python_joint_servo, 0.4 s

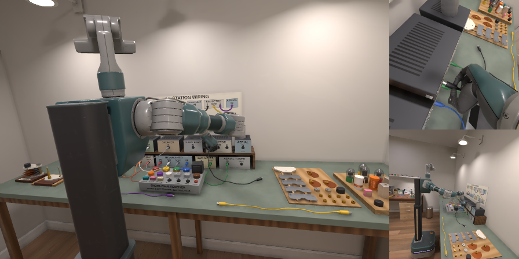R joints 72 39 -80 81 53 -91 145, 647 -215 139, 33 29 -90, -8 -94 -33, 2, tips 17 34 105, 18 57 108, 7 46 63, -10 43 56, -22 42 51. Torso joints 771. Base. Camera -475 -361 529, 96 20 -21, 19 -98 -6
arm.servo_j([1.258, 0.681, -1.393, 1.421, 0.927, -1.582, 2.539])
arm.gripper.move(0.002)
arm.move_thumb(0.017, 0.034, 0.105)
arm.move_index(0.018, 0.057, 0.108)
arm.move_middle(0.007, 0.046, 0.063)
arm.move_ring(-0.010, 0.043, 0.056)
arm.move_little(-0.022, 0.042, 0.051)
torso.move(0.771)
base.move(0.000, 0.000, 0.000)

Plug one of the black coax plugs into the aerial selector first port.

arm.servo_j([1.257, 0.680, -1.392, 1.418, 0.925, -1.579, 2.537])
arm.gripper.move(0.000)
arm.move_thumb(0.022, 0.058, 0.090)
arm.move_index(0.024, 0.034, 0.090)
arm.move_ring(-0.010, 0.043, 0.055)
base.move(0.000, 0.000, 0.001)
